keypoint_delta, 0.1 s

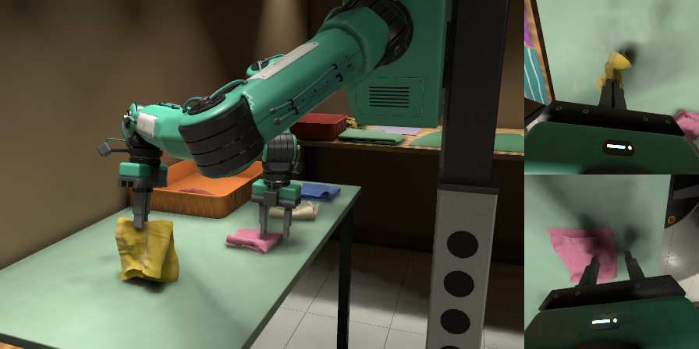R 27 453 1171, -4 100 1, 93 4 -37, 48. L -253 362 991, -9 97 -22, 35 24 90, 3. Base. Camera 489, 0 26 97, 100 1 0

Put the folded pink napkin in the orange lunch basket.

R501512500502499498493500502 L500500500502501504499499496 B500500500
